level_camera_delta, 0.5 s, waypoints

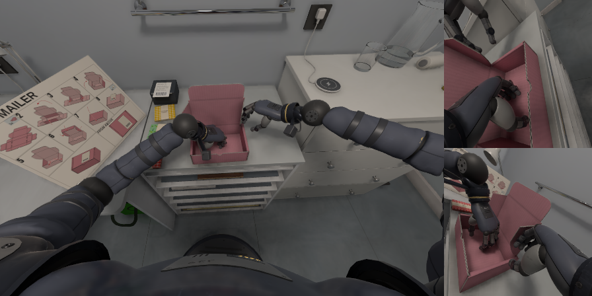R 101 451 426, -41 90 16, -69 -42 59, 28, tips 15 24 125, 21 66 125, 4 69 126, -13 70 122, -28 72 109. L -35 555 387, -13 98 11, -86 -6 -51, 49, tips 15 -15 124, 21 -79 125, 4 -79 125, -12 -80 122, -27 -81 109. Base. Camera 1355, 0 82 57, 100 0 0

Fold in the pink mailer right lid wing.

R538479542480500499502t500500500i500504501m500500500r500500500l500500500 L498509499498500502504t500500500i502492501m500500500r500500500l500500500 B500500500
